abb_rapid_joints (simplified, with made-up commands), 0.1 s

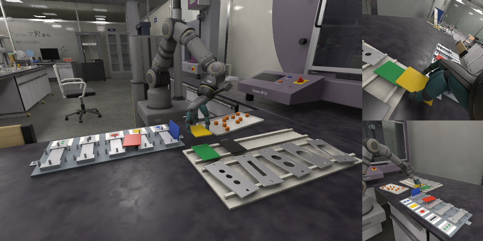R joints -18 26 -3 102 131 -57 -36, 529 7 865, 35 0 -94, -2 -100 0, 35, tips 13 6 104, 12 71 105, 5 37 53. Torso joints 460. Base. Camera 1055 -261 1112, -87 34 -35, 37 93 -1
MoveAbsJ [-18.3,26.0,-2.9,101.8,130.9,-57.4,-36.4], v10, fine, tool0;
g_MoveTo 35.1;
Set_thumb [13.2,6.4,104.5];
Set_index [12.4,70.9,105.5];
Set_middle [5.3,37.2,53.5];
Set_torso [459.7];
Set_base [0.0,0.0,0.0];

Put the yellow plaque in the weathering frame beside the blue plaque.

MoveAbsJ [-13.1,18.0,-6.2,114.0,126.5,-49.3,-38.0], v500, fine, tool0;
g_MoveTo 19.7;
Set_thumb [13.9,20.7,103.4];
Set_index [13.5,56.2,104.4];
Set_middle [5.3,37.3,53.4];
